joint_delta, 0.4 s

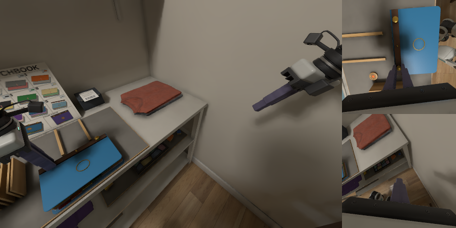R joints 110 79 -88 106 -72 85 -154, 457 -343 186, 31 33 -89, 10 -94 -31, 0. L joints 52 80 -41 119 90 -103 -8, 359 387 66, 0 0 -100, -70 -71 0, 16. Torso joints 281. Base. Camera 154 -6 438, 75 -5 -66, -7 -100 0

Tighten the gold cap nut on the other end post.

R500500500500500500500501 L493497509499499496001484 B500500500
